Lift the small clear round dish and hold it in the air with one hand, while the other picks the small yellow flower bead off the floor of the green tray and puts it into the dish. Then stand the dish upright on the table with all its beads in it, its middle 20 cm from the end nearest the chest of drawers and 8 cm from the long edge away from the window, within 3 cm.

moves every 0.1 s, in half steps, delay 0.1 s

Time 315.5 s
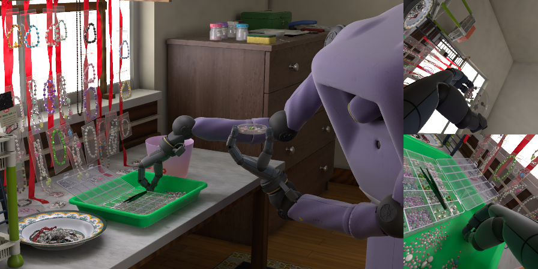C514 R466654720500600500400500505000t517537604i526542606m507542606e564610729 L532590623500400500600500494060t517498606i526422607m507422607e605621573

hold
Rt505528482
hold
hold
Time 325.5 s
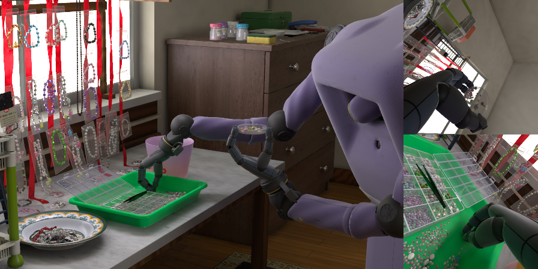C514 R467654721506600500401506510000t517537605i526546606m507546606e563610729 L532590623500400500600500494060t517498606i526422607m507422607e605621573

hold
hold
Rt500504499
hold
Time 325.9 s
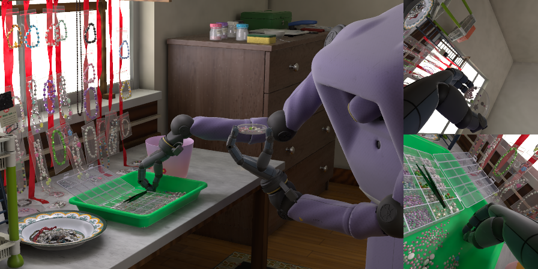C514 R467654721506600500401506510000t517537605i526546606m507546606e563610729 L532590623500400500600500494060t517498606i526422607m507422607e605621573

hold
hold
hold
hold
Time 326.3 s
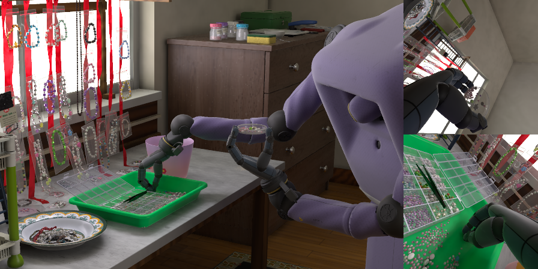C514 R467654721506600500401506510000t517537605i526545606m507546606e563610729 L532590623500400500600500494060t517498606i526422607m507422607e605621573

hold
R502500499
R502498499
R502496499
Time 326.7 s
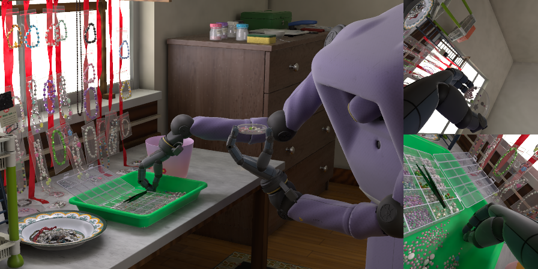C514 R467654721506600500401506510000t517537605i526546606m507546606e563610729 L532590623500400500600500494060t517498606i526422607m507422607e605621573

R502496499
R502494499
R502494499
hold
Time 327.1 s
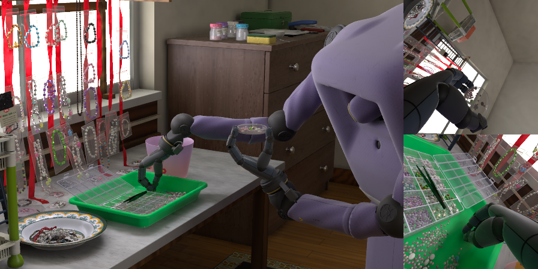C514 R467653721506600500401506510000t517537605i526545606m507545606e563610729 L532590623500400500600500494060t517498606i526422607m507422607e605621572

R500498500
hold
hold
hold
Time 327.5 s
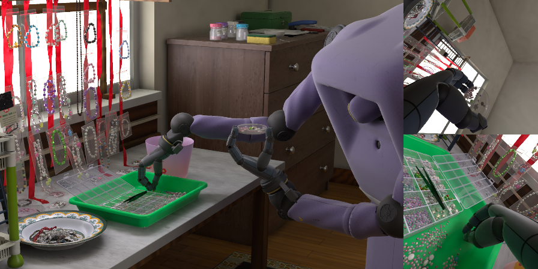C514 R467653721506600500401506510000t517537605i526545606m507545606e563610729 L532590623500400500600500494060t517498606i526422607m507422607e605621572

Rt500503499i500498499m500499500
hold
hold
hold
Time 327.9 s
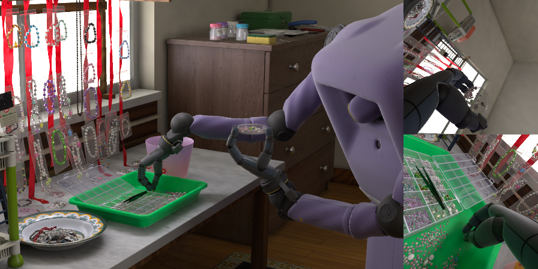C514 R467653721506600500401506510000t517537605i526546606m507546606e563610729 L532590623500400500600500494060t517498606i526422607m507422607e605621572

hold
hold
hold
hold
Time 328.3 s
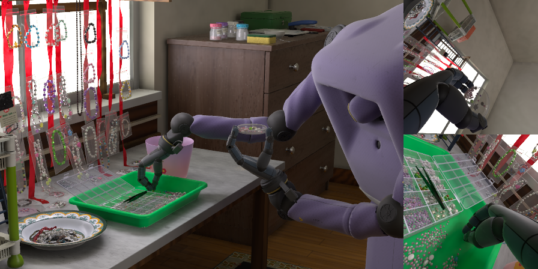C514 R467653721506600500401506510000t517537605i526546606m507546606e563610729 L532590623500400500600500494060t517498606i526422607m507422607e605621572

hold
hold
hold
hold
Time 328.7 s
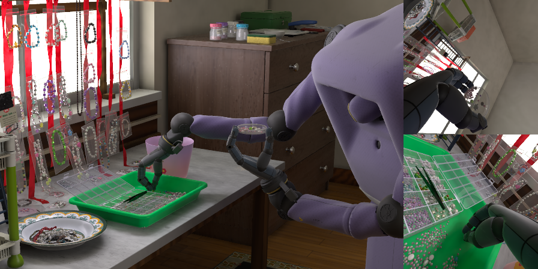C514 R467653721506600500401506510000t517537605i526546606m507546606e563610729 L532590623500400500600500494060t517498606i526422607m507422607e605621572

hold
hold
hold
hold
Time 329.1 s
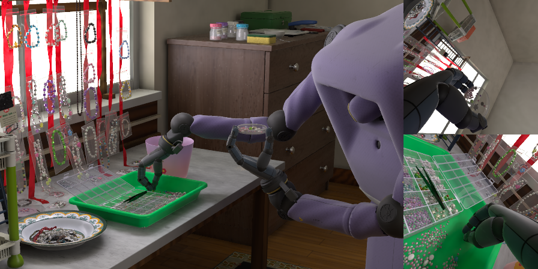C514 R467653721506600500401506510000t517537605i526546606m507546606e563610729 L532590623500400500600500494060t517498606i526422607m507422607e605621572

hold
hold
hold
hold
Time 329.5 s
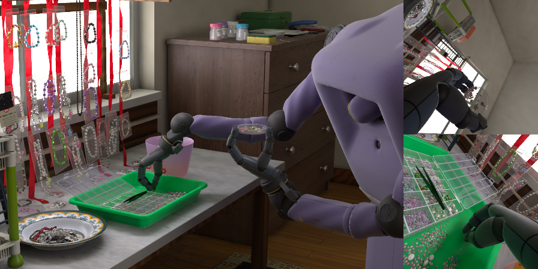C514 R467653721506600500401506510000t517537605i526546606m507546606e563610729 L532590623500400500600500494060t517498606i526422607m507422607e605621572

hold
hold
hold
hold
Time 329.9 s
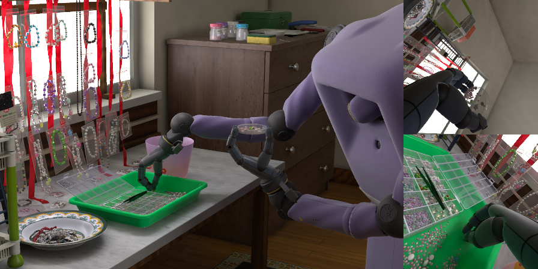C514 R467653721506600500401506510000t517537605i526546606m507546606e563610729 L532590623500400500600500494060t517498606i526422607m507422607e605621572

hold
hold
hold
hold
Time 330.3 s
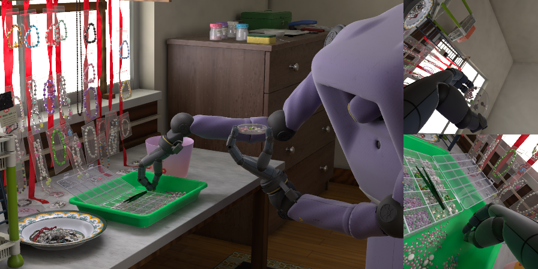C514 R467653721506600500401506510000t517537605i526546606m507546606e563610729 L532590623500400500600500494060t517498606i526422607m507422607e605621572

hold
hold
hold
hold
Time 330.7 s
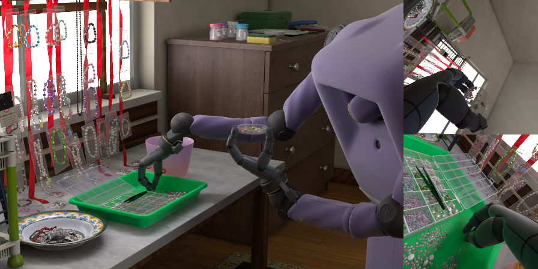C514 R467653721506600500401506510000t517537605i526546606m507546606e563610729 L532590623500400500600500494060t517498606i526422607m507422607e605621572

hold
hold
hold
hold
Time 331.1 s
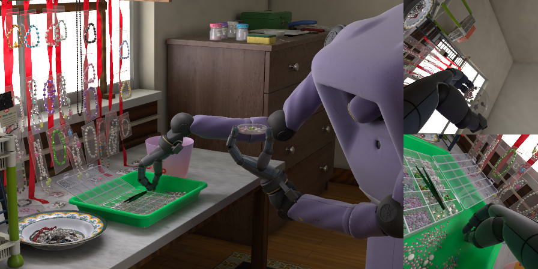C514 R467653721506600500401506510000t517537605i526546606m507546606e563610729 L532590623500400500600500494060t517498606i526422607m507422607e605621572

hold
hold
hold
hold
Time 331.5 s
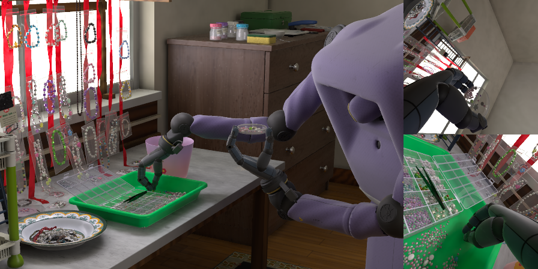C514 R467653721506600500401506510000t517537605i526546606m507546606e563610729 L532590623500400500600500494060t517498606i526422607m507422607e605621572

hold
R504488502500498503500
R505476504500496503500
R505466506499492506500
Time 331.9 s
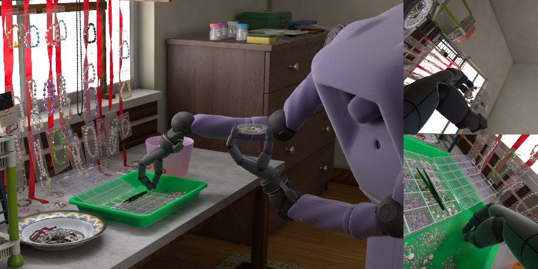C514 R467651721504600500400504509000t517537605i526546606m507546606e563610730 L532590623500400500600500494060t517498606i526422607m507422607e605621572

R503460508500492507500
R503464508500494507500
R502474503500494503500
R502488503
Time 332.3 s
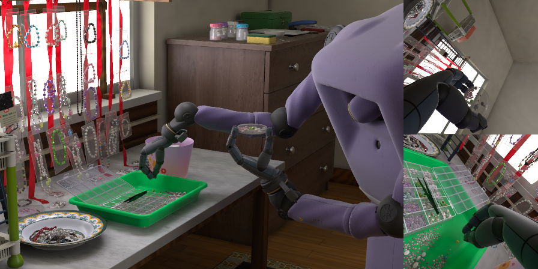C514 R468644722500600500400500504000t517537605i526546606m507546606e565608733 L532590623500400500600500494060t517498606i526422607m507422607e605621572

hold
R502500499
hold
hold
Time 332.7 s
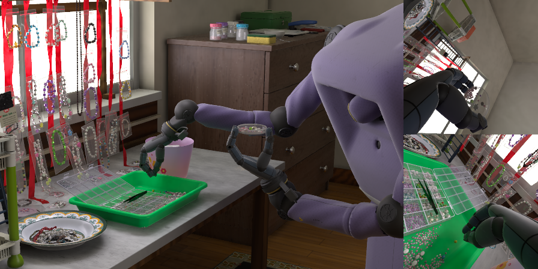C514 R468643723501600500400501503000t517537605i526546606m507546606e565608734 L532590623500400500600500494060t517498606i526422607m507422607e605621572

hold
hold
hold
hold
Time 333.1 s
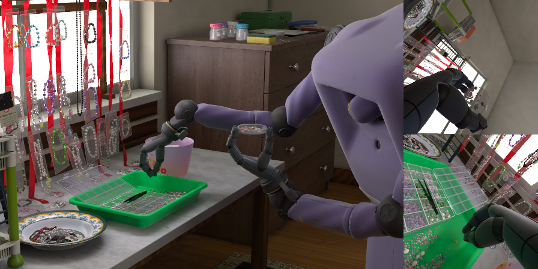C514 R468643723501600500400501503000t517537605i526546606m507546606e565608734 L532590623500400500600500494060t517498606i526422607m507422607e605621572

hold
hold
hold
hold
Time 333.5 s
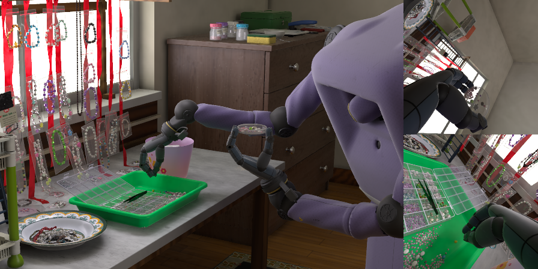C514 R468643723501600500400501503000t517537605i526546606m507546606e565608734 L532590623500400500600500494060t517498606i526422607m507422607e605621572

hold
hold
hold
hold
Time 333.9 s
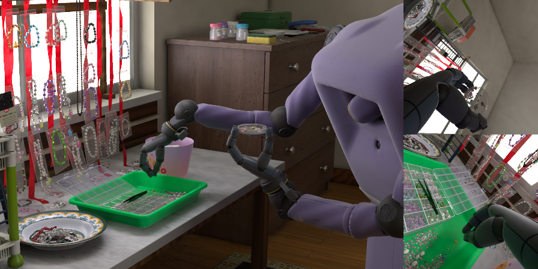C514 R468643723501600500400501503000t517537605i526546606m507546606e565608734 L532590623500400500600500494060t517498606i526422607m507422607e605621572

hold
hold
hold
hold
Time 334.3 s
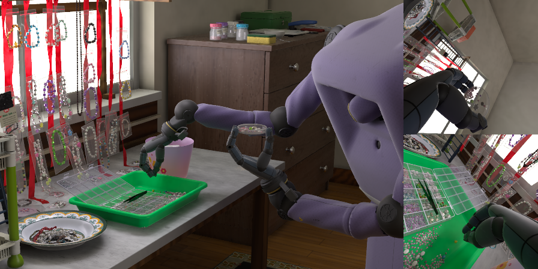C514 R468643723501600500400501503000t517537605i526546606m507546606e565608734 L532590623500400500600500494060t517498606i526422607m507422607e605621572

hold
hold
hold
hold
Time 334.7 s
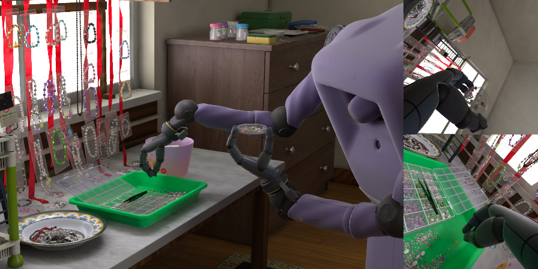C514 R468643723501600500400501503000t517537605i526546606m507546606e565608734 L532590623500400500600500494060t517498606i526422607m507422607e605621572

hold
hold
hold
hold
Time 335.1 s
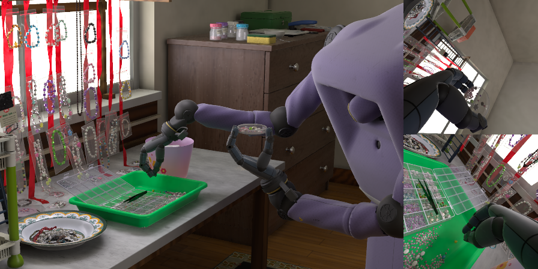C514 R468643723501600500400501503000t517537605i526546606m507546606e565608734 L532590623500400500600500494060t517498606i526422607m507422607e605621572

hold
hold
hold
Rt500501499i500500499m500501499
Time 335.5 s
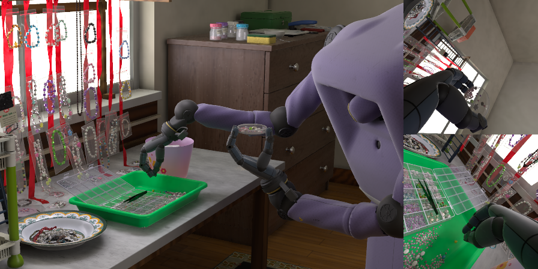C514 R468643723501600500400501503000t517537605i526546606m507546606e565608734 L532590623500400500600500494060t517498606i526422607m507422607e605621572

Rt500496500i500504500m500504500
Rt500491500i500507500m500507500
hold
Rt500493500i500504500m500504500
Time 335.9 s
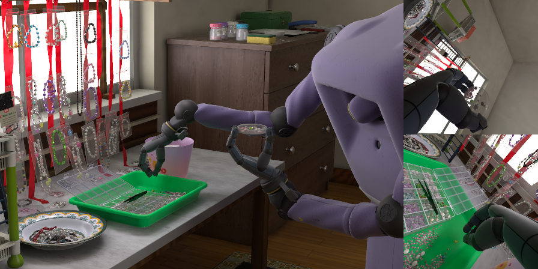C514 R468643723501600500400501503000t517534605i526549606m507549606e565608734 L532590623500400500600500494060t517498606i526422607m507422607e605621572

hold
hold
hold
hold
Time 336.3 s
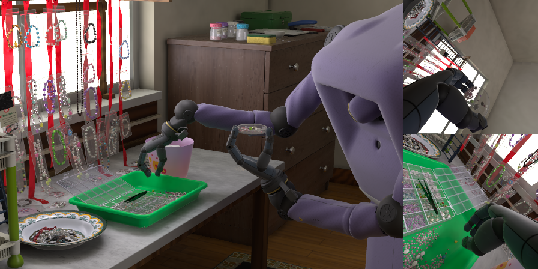C514 R468643723501600500400501503010t517527605i526553606m507553606e565608734 L532590623500400500600500494060t517498606i526422607m507422607e605621572

hold
hold
hold
R502506496500496503500
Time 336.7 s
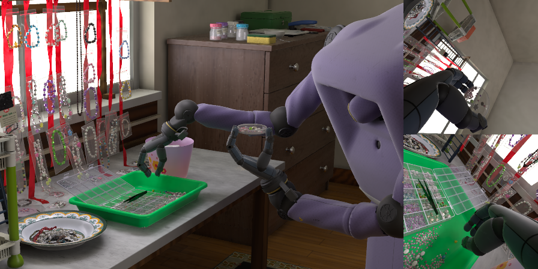C514 R468643723501600500400501503010t517527605i526553606m507553606e565608734 L532590623500400500600500494060t517498606i526422607m507422607e605621572

R502514493500492503500
R504524492500490500500
R503530490500488500500
R502532493501490502500
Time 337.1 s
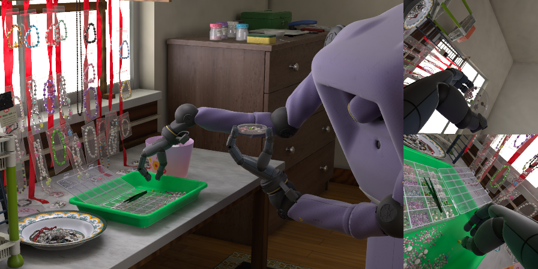C514 R468647721500600500400500497010t517527605i526553606m507553606e565608734 L532590623500400500600500494060t517498606i526422607m507422607e605621572

R502532496501494502500
R502526499
R502516499
R502508499
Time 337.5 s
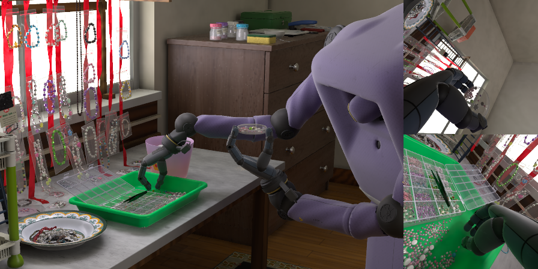C514 R468653721499600500400499492010t517527605i526553606m507553606e566609733 L532590623500400500600500494060t517498606i526422607m507422607e605621572

hold
hold
hold
hold
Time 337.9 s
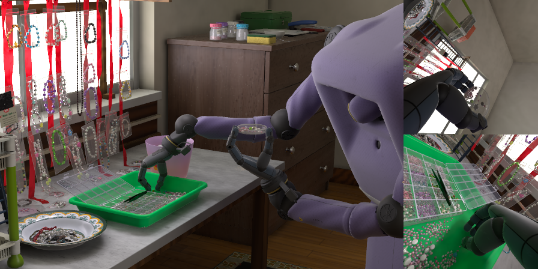C514 R468654721499600500400499492010t517527605i526553606m507553606e566609733 L532590623500400500600500494060t517498606i526422607m507422607e605621572

hold
hold
hold
hold
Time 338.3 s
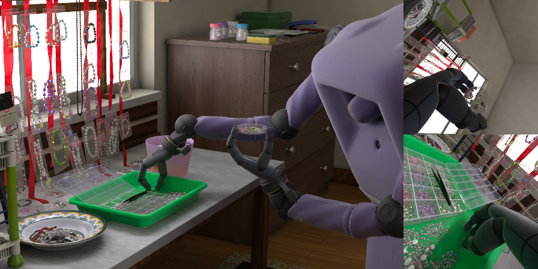C514 R468654721499600500400499492010t517527605i526553606m507553606e566609733 L532590623500400500600500494060t517498606i526422607m507422607e605621572

hold
hold
hold
R500500500
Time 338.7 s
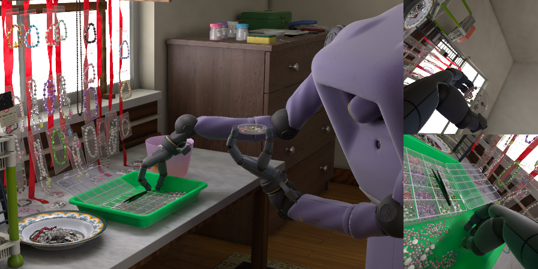C514 R468654721499600500400499493010t517527605i526553606m507553606e566609733 L532590623500400500600500494060t517498606i526422607m507422607e605621572

R499502498499500498500
hold
hold
hold
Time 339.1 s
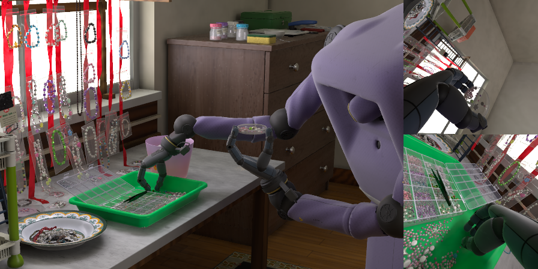C514 R468654720500600499400500492010t517527605i526553606m507553606e565609732 L532590623500400500600500494060t517498606i526422607m507422607e605621572

Rt500504500i500495500m500495500
hold
Rt500504500
Rt500504500i500495500m500495500
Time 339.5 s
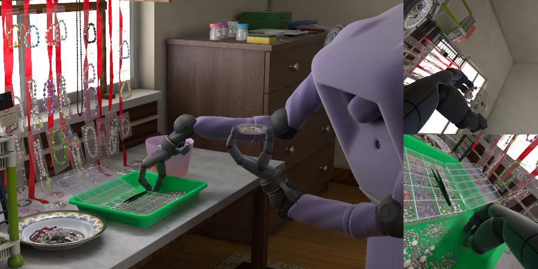C514 R468654720500600500400500492003t517530605i526549606m507549606e565609732 L532590623500400500600500494060t517498606i526422607m507422607e605621572

Rt500504500i500496500m500496500
hold
Rt500504500i500498500m500498500
Rt500504498i500496498m500498499
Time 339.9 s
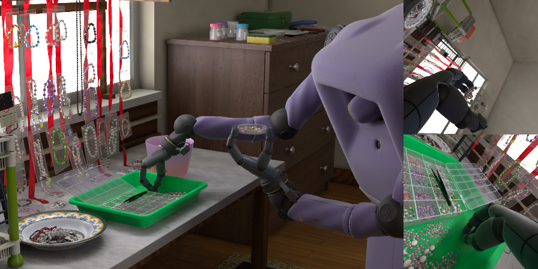C514 R468654720500600500400500492000t517534605i526545606m507545606e565609732 L532590623500400500600500494060t517498606i526422607m507422607e605621572

Rt501513495i500491496m500495498
Rt501515494i500489494m500494497
Rt501506498i500495498m500497499
Rt501504499m500499500
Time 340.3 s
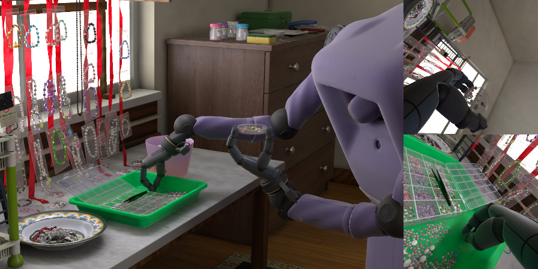C514 R468654720500600500400500492000t517537605i526543606m507543606e565609732 L532590623500400500600500494060t517498606i526422607m507422607e605621572

Rt502513495i500491495m500495498
Rt503522489i500485491m500492496
hold
hold
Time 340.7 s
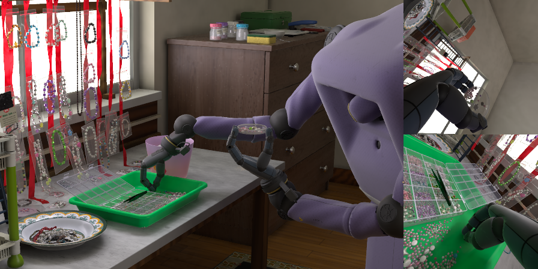C514 R468654720500600500400500492000t517537604i526542606m507543606e565609732 L532590623500400500600500494060t517498606i526422607m507422607e605621572

Rt503520490
Rt503519491
Rt502514494i500489494m500495497
Rt501509496i500493496m500497498
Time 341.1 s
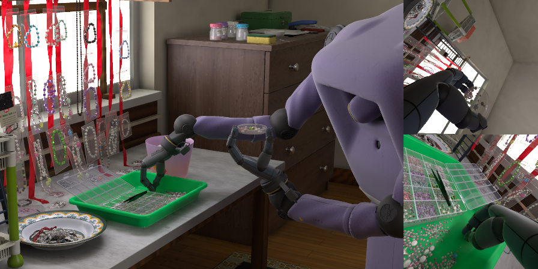C514 R468654720500600500400500492000t517538604i526542606m507542606e565609732 L532590623500400500600500494060t517498606i526422607m507422607e605621572

Rt501504499i500496498m500499499
Rt501503499i500497499
Rt501505498i500496498
Rt501506498i500495498m500498499
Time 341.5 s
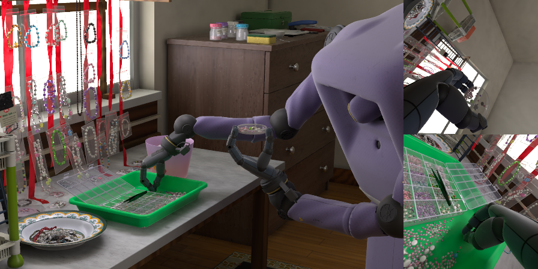C514 R468654721500600500400500492000t517536605i526543606m507543606e565609732 L532590623500400500600500494060t517498606i526422607m507422607e605621572

Rt501508497i500494497m500497499
hold
Rt501509497i500493497
Rt501510496i500493496m500497498
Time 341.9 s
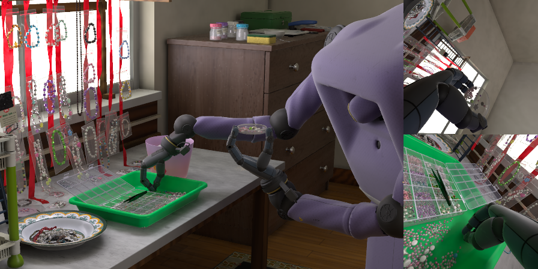C514 R468654721500600500400500492000t517536605i526543606m507543606e565609732 L532590623500400500600500494060t517498606i526422607m507422607e605621572

Rt501511496i500492496m500496498
Rt501512495i500491495
Rt502513495m500495498
Rt502514494i500490495
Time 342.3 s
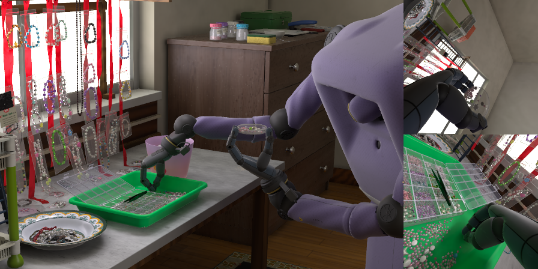C514 R468654720500600500400500492000t517537605i526542606m507542606e565609732 L532590623500400500600500494060t517498606i526422607m507422607e605621572

Ri500490494
R503496500t502515493i500489494m500494497
R501488502t502516493i500488493
R501474504t502517492
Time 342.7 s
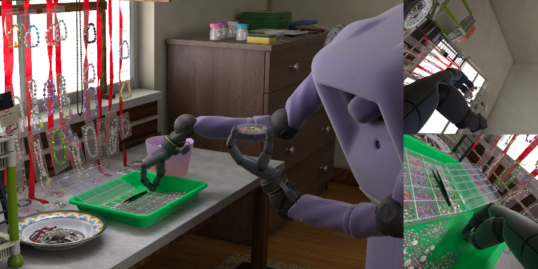C514 R468653721500600500400500492000t517538604i526542606m507542606e565609732 L532590623500400500600500494060t517498606i526422607m507422607e605621572

R502460509t502518492
R503454510t503518491i500487492m500494496
R502456509t503519491
R501474504
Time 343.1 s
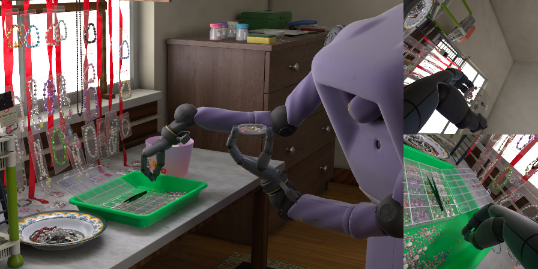C514 R468645722500600500400500493000t517538604i526542606m507542606e565607735 L532590623500400500600500494060t517498606i526422607m507422607e605621572

R501490502t503520490i500486491m500493496
R503500500500498500500t502517492i500488493m500494497
Rt501509496i500494497m500498499
R502500499t500501499i500499499m500501500
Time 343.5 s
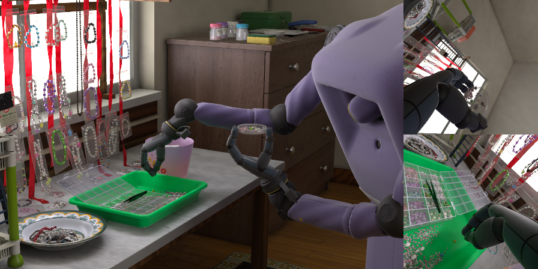C514 R468643723500600500400500492000t517538604i526542606m507542606e565606736 L532590623500400500600500494060t517498606i526422607m507422607e605621572

Rt499498500i500501500m500502501
hold
hold
Rt500500499
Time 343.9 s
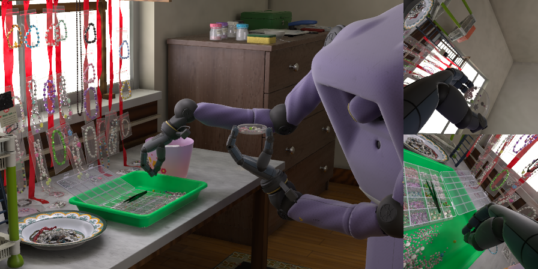C514 R468643723500600500400500492000t516536605i526544606m507544606e565606736 L532590623500400500600500494060t517498606i526422607m507422607e605621572

hold
hold
hold
hold
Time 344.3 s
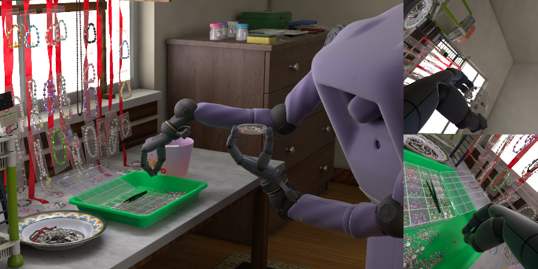C514 R468643723500600500400500492000t517535604i526544606m507544606e565606736 L532590623500400500600500494060t517498606i526422607m507422607e605621572

hold
hold
hold
hold
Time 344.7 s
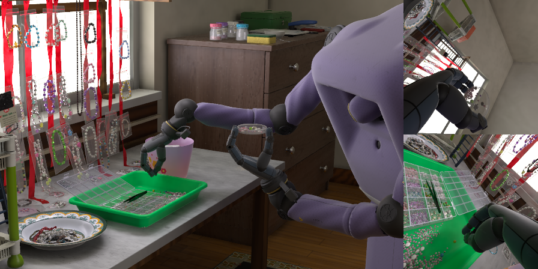C514 R468643723500600499400500492000t517535604i526544606m507544606e565606736 L532590623500400500600500494060t517498606i526422607m507422607e605621572

hold
hold
Ri500499499
hold
